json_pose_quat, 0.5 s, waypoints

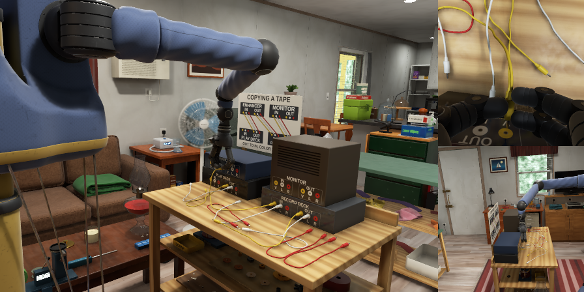R 838 -73 926, -5 2 -100, 17 99 1, 2, tips 0 -15 159, 15 10 161, -15 11 160. Base. Camera -414 -1041 1319, 77 61 -18, 62 -78 3
{"arm": {"position": [0.838, -0.073, 0.926], "rotation": [0.025, -0.085, -0.996, -0.007], "gripper": 0.002, "thumb": [0.000, -0.015, 0.159], "index": [0.015, 0.010, 0.161], "middle": [-0.015, 0.011, 0.160]}, "base": [0.000, 0.000, 0.000]}

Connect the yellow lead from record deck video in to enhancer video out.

{"arm": {"position": [0.847, -0.075, 0.925], "rotation": [0.010, -0.101, -0.995, 0.001], "gripper": 0.001, "thumb": [0.000, -0.006, 0.154], "index": [0.015, 0.003, 0.157], "middle": [-0.015, 0.004, 0.156]}, "base": [0.000, 0.000, 0.001]}
